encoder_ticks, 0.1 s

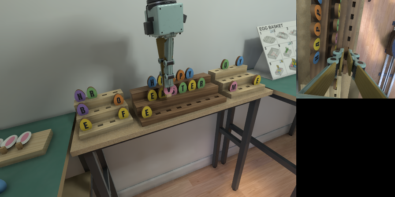R joints -1 44 95 -1 41 93, 857 16 947, 0 -2 -100, -100 1 0, 10. Torso joints 143. Base. Camera 370 234 1144, 86 -24 -44, -32 -94 -11
2032,2546,3127,2033,2519,3104,10,143,0,0,2048

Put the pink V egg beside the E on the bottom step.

2004,2561,3141,2047,2490,3120,0,143,0,0,2048
